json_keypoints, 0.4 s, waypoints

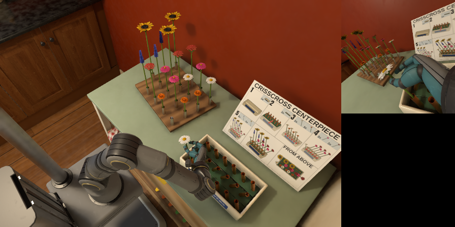R 407 -128 156, 0 91 -41, 100 0 -2, 8, tips 13 25 105, 13 54 106, 5 36 62. Base. Camera 55 -422 1017, 38 44 -81, 75 -67 -1
{"arm": {"points": [408.1, -237.7, 205.6, 393.4, -128.4, 156.1, 421.6, -128.5, 155.7], "thumb": [12.7, 24.6, 104.6], "index": [13.0, 54.4, 105.6], "middle": [5.3, 36.4, 62.0]}, "base": [0.0, 0.0, 0.000]}

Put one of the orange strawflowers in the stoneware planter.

{"arm": {"points": [414.3, -277.5, 230.2, 406.3, -165.6, 184.9, 437.3, -167.8, 184.7], "thumb": [12.6, 22.5, 104.7], "index": [13.0, 55.5, 105.7], "middle": [5.3, 36.4, 62.2]}}
